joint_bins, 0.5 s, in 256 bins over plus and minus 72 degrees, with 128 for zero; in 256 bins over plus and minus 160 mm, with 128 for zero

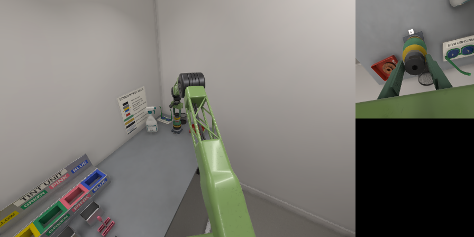R joints -3 56 65 0 59 42, 1076 62 192, 0 0 -100, 62 78 0, 52. Torso joints 728. Head -7 33. Camera 28 184 851, 83 -10 -55, -12 -99 0

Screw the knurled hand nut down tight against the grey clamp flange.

128 128 128 128 128 49 127 128 128 128
